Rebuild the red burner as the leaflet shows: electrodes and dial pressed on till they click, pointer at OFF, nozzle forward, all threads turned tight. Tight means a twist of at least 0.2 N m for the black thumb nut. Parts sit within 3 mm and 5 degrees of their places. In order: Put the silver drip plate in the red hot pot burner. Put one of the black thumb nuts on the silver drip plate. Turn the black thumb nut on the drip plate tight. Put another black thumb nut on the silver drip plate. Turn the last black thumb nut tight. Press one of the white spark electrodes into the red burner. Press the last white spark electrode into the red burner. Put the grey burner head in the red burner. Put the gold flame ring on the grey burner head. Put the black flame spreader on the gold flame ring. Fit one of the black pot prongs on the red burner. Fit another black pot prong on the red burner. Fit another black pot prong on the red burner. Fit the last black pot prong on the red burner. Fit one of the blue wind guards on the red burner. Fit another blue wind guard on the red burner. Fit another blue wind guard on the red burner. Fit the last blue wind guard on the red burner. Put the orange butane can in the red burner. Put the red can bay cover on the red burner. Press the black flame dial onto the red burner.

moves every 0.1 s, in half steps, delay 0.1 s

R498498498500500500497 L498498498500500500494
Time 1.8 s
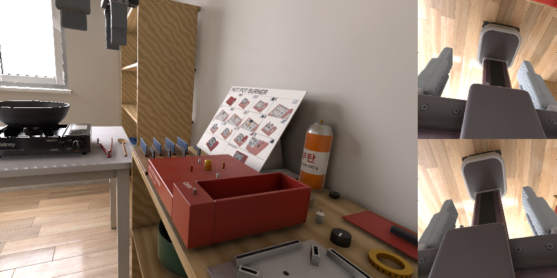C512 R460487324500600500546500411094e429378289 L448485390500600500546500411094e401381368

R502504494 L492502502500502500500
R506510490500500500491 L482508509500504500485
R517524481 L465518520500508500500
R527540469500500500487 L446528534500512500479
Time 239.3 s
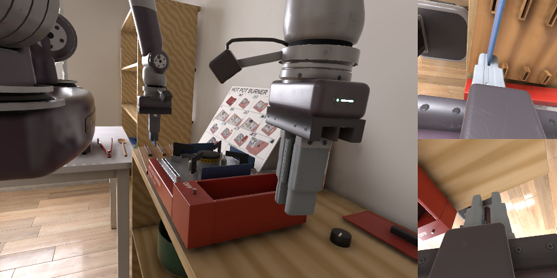C512 R524533310499600500516500401014e488416310 L460546431500600501593500537002e438424415

L521482385496498500500e509484438
L533482387e513488441
L545484392496498500500e517494443
L555484394496496498500e518502447
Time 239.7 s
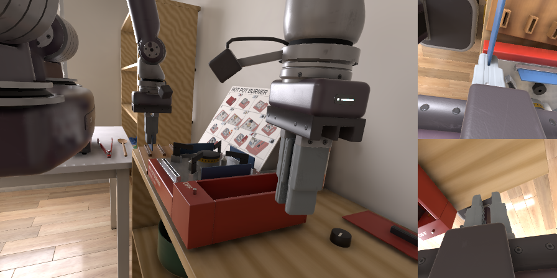C512 R524533310499600500516500401014e489416310 L465542406500600502592500538002e439420401

L563484401e522506451
L566486407496498500500e528510455
L558496423e532516461
L545508440e531520469
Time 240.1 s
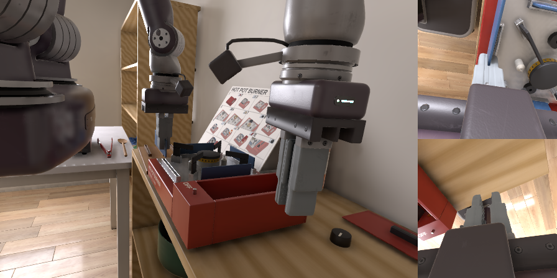C512 R524533310499600500516500401014e489416310 L478539384500600501592500540002e444421389

L526518467e527518481
L509522488
L500516500
hold
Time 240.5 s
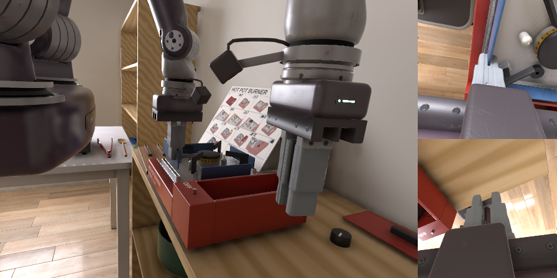C512 R524533310499600500516500401014e489416310 L484542376500600500592500540002e450425385

hold
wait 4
L496498502
hold
hold
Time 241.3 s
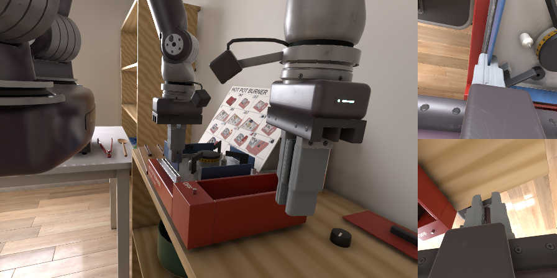C512 R524533310499600500516500401014e489416310 L484543376500600500592500540002e450426385

hold
L498504500
L500508498500498500500
L500506498
L498504500500500498500
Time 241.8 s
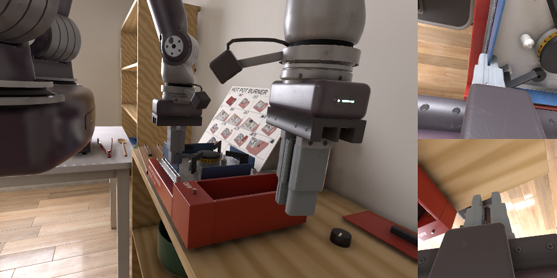C512 R524533310499600500516500401014e489416310 L484544376500600500591500541002e451427384

L496504502
L496502502
L498504502
L498506502
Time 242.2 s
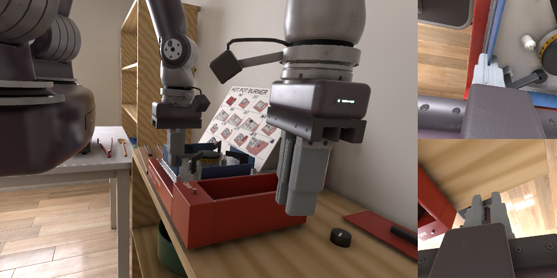C512 R524533310499600500516500401014e489416310 L484545376500600500591500541002e451427384

hold
hold
hold
L498502500
L498506500
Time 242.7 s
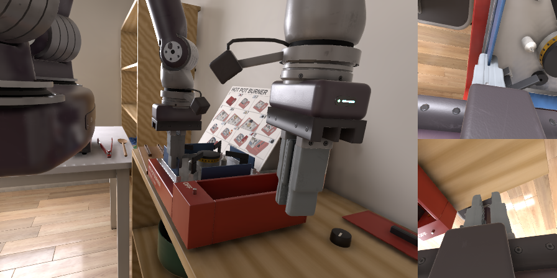C512 R524533310499600500516500401014e489416310 L484546376500600500591500541002e452428384

L498506500
L498506500
hold
hold
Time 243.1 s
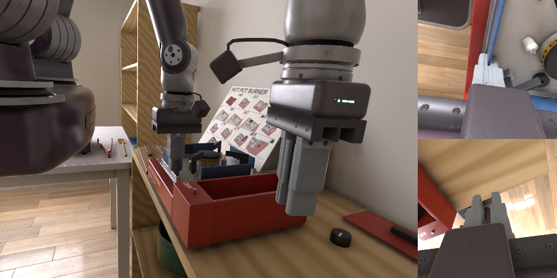C512 R524533310499600500516500401014e489416310 L485548376500600500591500541002e453429384

hold
R498486504 L496498502500500500512
R502476510500500498506 L498496502
R514474535502496494500 L498486500
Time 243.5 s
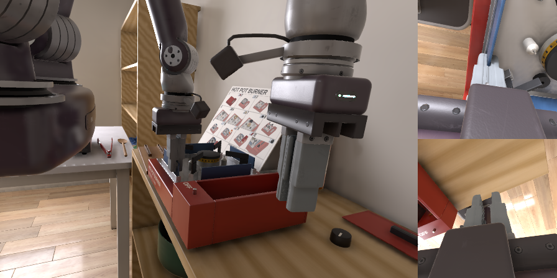C512 R524532310500600500516500401014e488415310 L485548376500600500591500541014e453429384

R529474561504492490511 L498470500
R540478584505490488500 L496452504500502500500
R548480598505490486507 L493440512500508500500
R549480604507490484500 L486448537500526500500
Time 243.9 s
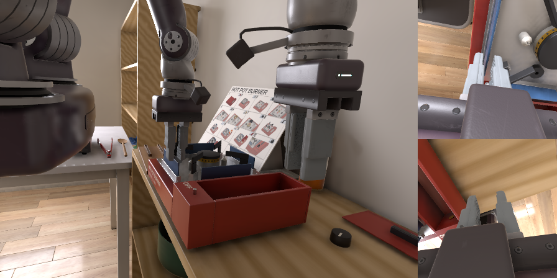C512 R532527325507600502521501402034e486414315 L484540376501600500592499539014e449425385

R549482604507488484507 L479462565500546500500
R549482604507488484500 L470480593500566502500
R549480606509488484507 L465492609500578502500
R551480606509488484500 L463498614502584500500
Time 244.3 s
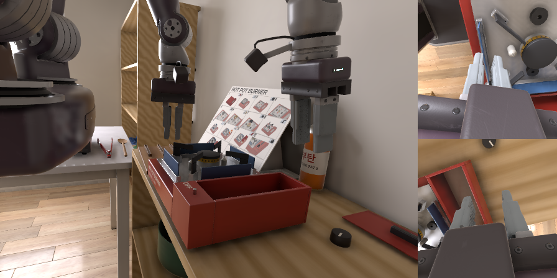C512 R543524347517598507530501404048e488416325 L480534392501600499600499501014e442419393

R551480604507490482508 L461498616502584500500
R549480604507490482500 L461498616502584500500
R551480604509488484507 L461498616504584500500
R551482604509488484500 L461500616504584500500
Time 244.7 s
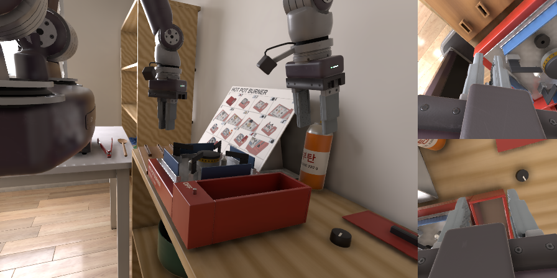C512 R555520370528595513537501407063e491421334 L472533418501600498581498441014e437417404

R551480602507488482507 L463500614504584502500
R551480602507488482500 L465498605504576502500
R549480600509488482505 L468498591504566500500
R544486590507490484500 L477498565504548500500
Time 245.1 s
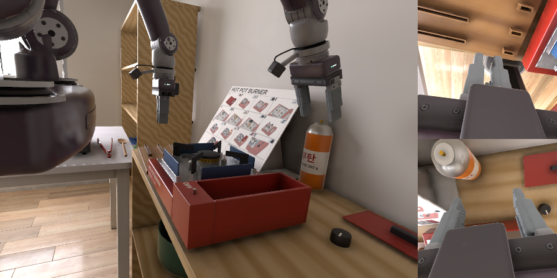C512 R567516393537591520545501411075e495429344 L465533441501600498534498406014e434418416

R537492574507492486500 L486498539504528502500
R522506543504494492500 L493500516502514502500
R509516518
R504512504 L498498498
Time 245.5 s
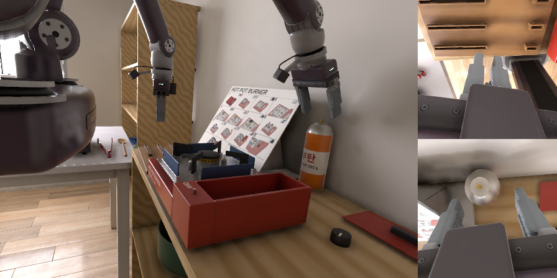C512 R573516406542588524550500413075e498439351 L462533449500600499515499401014e433419421

R500502498
hold
hold
hold
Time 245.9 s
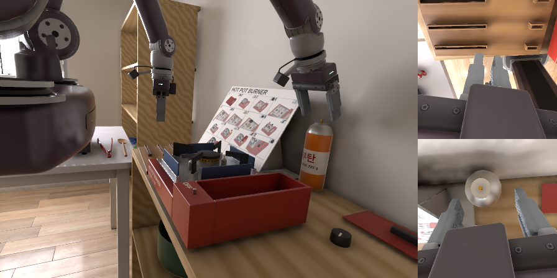C512 R574517406542587524550500413075e499440352 L462533449500600499516500401014e433419421

hold
hold
L500496496
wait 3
R504508504
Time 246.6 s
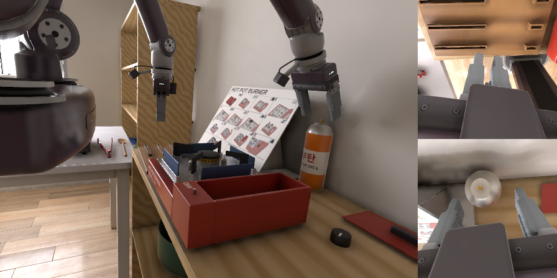C512 R574517406542587524550500413075e499440352 L462533449500600500516500401014e433419421

R512518511500500498500
R515526513
R517528517
R517528517
